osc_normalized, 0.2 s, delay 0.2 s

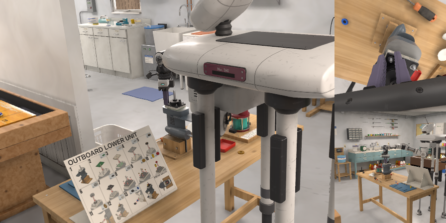R 784 -260 276, 0 0 -100, 62 -78 0, 17. Base. Camera -610 892 858, 73 -60 -33, -65 -75 -7

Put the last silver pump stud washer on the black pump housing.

[-0.029, 0.206, -0.036, 0.000, -0.001, 0.093, 0.66, 0.000, 0.000, 0.000]
